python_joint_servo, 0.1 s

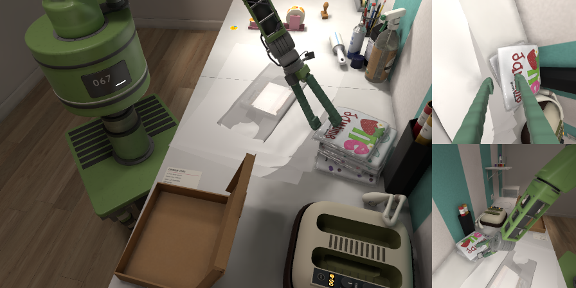R joints -57 79 74 77 -24 45, 603 593 57, 60 21 -77, 73 26 64, 64. Torso joints 139. Camera 1127 -90 886, -60 29 -75, 52 85 -9
arm.servo_j([-0.997, 1.376, 1.288, 1.342, -0.418, 0.785])
arm.gripper.move(0.064)
torso.move(0.139)

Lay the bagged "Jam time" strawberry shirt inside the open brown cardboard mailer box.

arm.servo_j([-1.030, 1.422, 1.317, 1.063, -0.585, 1.088])
arm.gripper.move(0.054)
